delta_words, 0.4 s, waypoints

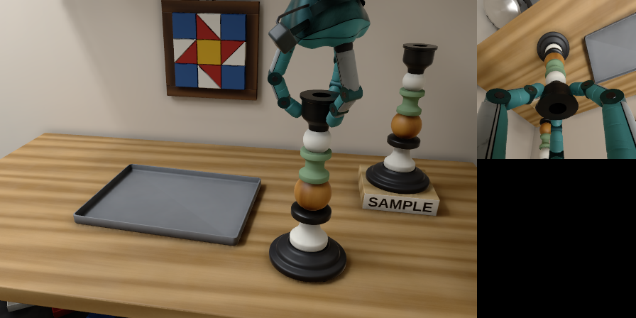R 108 158 530, 8 98 20, -40 -15 91, 42, tips 0 -29 151, 26 15 151, -26 15 151. Base. Camera 1249, 0 40 92, 100 -1 0

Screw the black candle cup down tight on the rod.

R right 0 tipaway 0 close 15t500529485i464479476m535480477 B500500500
